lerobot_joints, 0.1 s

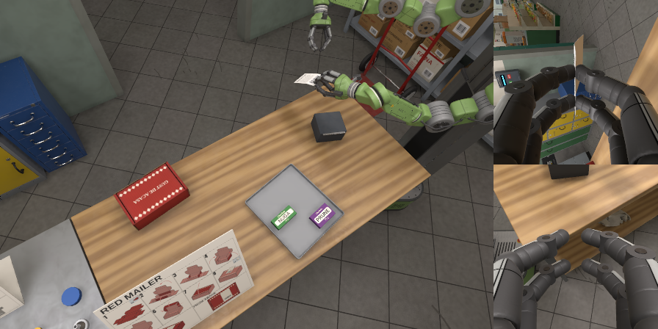R joints 25 35 54 1 102 -141 38, 599 -251 1008, 0 77 -64, 100 0 0, 11, tips 18 -14 146, 18 14 147, -18 14 147, -18 -14 147. L joints -1 -10 64 64 68 -83 -19, 652 23 1081, 61 -66 -43, -29 31 -90, 0, tips 18 5 146, 18 -7 146, -18 -6 147, -18 6 146. Torso joints 724. Base. Camera 1009 891 2009, -5 -46 -88, -100 3 4
{"right_j1.pos": 25.4, "right_j2.pos": 35.3, "right_j3.pos": 53.8, "right_j4.pos": 1.0, "right_j5.pos": 101.7, "right_j6.pos": -140.7, "right_j7.pos": 37.6, "right_grip.pos": 9, "right_thumb_x.pos": 18.4, "right_thumb_y.pos": -13.7, "right_thumb_z.pos": 146.4, "right_index_x.pos": 18.4, "right_index_y.pos": 13.7, "right_index_z.pos": 146.5, "right_middle_x.pos": -18.4, "right_middle_y.pos": 13.7, "right_middle_z.pos": 146.8, "right_ring_x.pos": -18.4, "right_ring_y.pos": -13.8, "right_ring_z.pos": 146.7, "left_j1.pos": -0.9, "left_j2.pos": -9.7, "left_j3.pos": 64.4, "left_j4.pos": 63.8, "left_j5.pos": 68.1, "left_j6.pos": -82.7, "left_j7.pos": -18.7, "left_grip.pos": 0, "left_thumb_x.pos": 18.4, "left_thumb_y.pos": 4.7, "left_thumb_z.pos": 146.2, "left_index_x.pos": 18.4, "left_index_y.pos": -6.5, "left_index_z.pos": 146.0, "left_middle_x.pos": -18.4, "left_middle_y.pos": -5.6, "left_middle_z.pos": 146.6, "left_ring_x.pos": -18.4, "left_ring_y.pos": 5.8, "left_ring_z.pos": 145.6, "t1.pos": 723.7, "forward.pos": 0.0, "left.pos": 0.0, "turn_left.pos": 0.0}

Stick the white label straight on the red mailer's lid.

{"right_j1.pos": 25.4, "right_j2.pos": 35.2, "right_j3.pos": 53.9, "right_j4.pos": 1.0, "right_j5.pos": 101.7, "right_j6.pos": -140.7, "right_j7.pos": 37.6, "right_grip.pos": 9, "right_thumb_x.pos": 18.4, "right_thumb_y.pos": -13.9, "right_thumb_z.pos": 146.5, "right_index_x.pos": 18.4, "right_index_y.pos": 14.0, "right_index_z.pos": 146.7, "right_middle_x.pos": -18.4, "right_middle_y.pos": 14.2, "right_middle_z.pos": 146.7, "right_ring_x.pos": -18.4, "right_ring_y.pos": -13.9, "right_ring_z.pos": 146.6, "left_j1.pos": -9.0, "left_j2.pos": -14.9, "left_j3.pos": 66.2, "left_j4.pos": 68.8, "left_j5.pos": 50.3, "left_j6.pos": -72.5, "left_j7.pos": -8.7, "left_grip.pos": 0, "left_thumb_x.pos": 18.5, "left_thumb_y.pos": -6.0, "left_thumb_z.pos": 140.9, "left_index_x.pos": 18.4, "left_index_y.pos": 9.0, "left_index_z.pos": 138.4, "left_middle_x.pos": -18.4, "left_middle_y.pos": 11.5, "left_middle_z.pos": 138.4, "left_ring_x.pos": -18.4, "left_ring_y.pos": -8.3, "left_ring_z.pos": 139.2, "t1.pos": 723.7, "forward.pos": 0.1, "left.pos": -0.2, "turn_left.pos": 0.0}
